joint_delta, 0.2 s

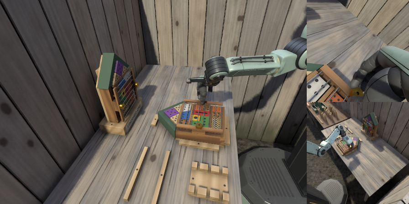R joints -17 19 78 -38 -105 100, 589 24 110, 1 -2 -100, 0 -100 2, 17, tips 21 37 148, 30 71 149, 9 76 150, -14 52 67. Torso joints 831. Base. Camera 698 751 637, 15 -79 -59, -99 -11 -10

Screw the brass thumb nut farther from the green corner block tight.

R502500501503497498487t501500500m500500500r500500500 B500500500
